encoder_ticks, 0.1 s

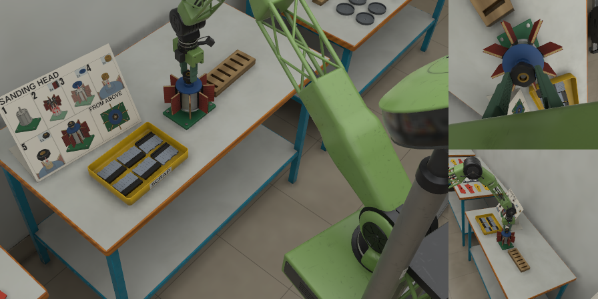R joints -1 55 88 0 37 -95, 966 17 166, 0 0 -100, -99 -10 0, 43. Torso joints 816. Base. Camera -320 775 1506, 53 -38 -76, -56 -83 3
2037,2678,3049,2052,2466,965,43,816,0,0,2048

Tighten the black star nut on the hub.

2037,2678,3049,2052,2464,1193,34,816,0,0,2048
